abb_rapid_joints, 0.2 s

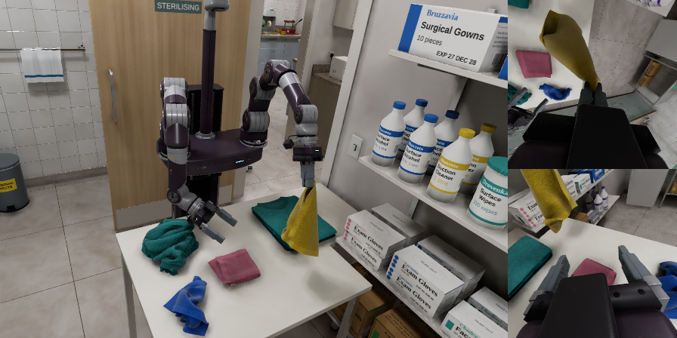R joints 17 2 91 80 -58 -62 7, 441 -131 1011, 72 56 -41, 61 -79 -1, 94. L joints -12 12 29 71 1 42 99, 574 80 1239, 43 -10 -90, 90 0 43, 7. Torso joints 829. Base. Camera 1291 -624 1815, -72 49 -48, 51 85 10
T_ROB_R: MoveAbsJ [17.1,1.8,91.3,79.9,-58.1,-61.9,6.9], vmax, fine, tool0;
T_ROB_R: g_MoveTo 94.0;
T_ROB_L: MoveAbsJ [-11.5,11.5,28.6,71.2,1.4,42.4,99.2], vmax, fine, tool0;
T_ROB_L: g_MoveTo 7.0;
Set_torso [828.8];
Set_base [0.0,0.0,0.0];

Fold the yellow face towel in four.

T_ROB_L: MoveAbsJ [-11.5,11.5,28.6,71.2,1.4,42.4,99.3], vmax, fine, tool0;
T_ROB_L: g_MoveTo 5.9;
Set_base [0.1,0.0,0.0];
